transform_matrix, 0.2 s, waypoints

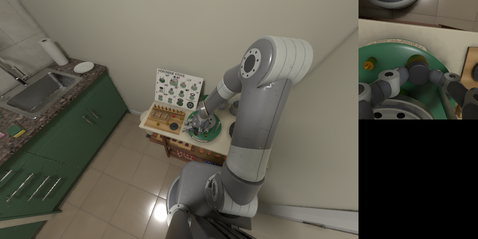R 437 141 918, 0 8 -100, 4 100 8, 28, tips 0 -26 175, 30 95 176, 0 25 177, -30 95 176. Base. Camera 7 173 1710, 53 12 -84, 23 -97 0
matrix: -0.999 0.040 -0.001 0.437 0.040 0.996 0.077 0.141 0.004 0.077 -0.997 0.918; gripper: 0.028; thumb: 0.000 -0.026 0.175; index: 0.030 0.095 0.176; middle: 0.000 0.025 0.177; ring: -0.030 0.095 0.176
base: 0.000 0.000 0.000

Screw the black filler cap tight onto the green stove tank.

matrix: -0.990 0.143 0.007 0.437 0.143 0.987 0.076 0.141 0.004 0.077 -0.997 0.917; gripper: 0.013; thumb: 0.000 -0.009 0.169; middle: 0.000 -0.004 0.166
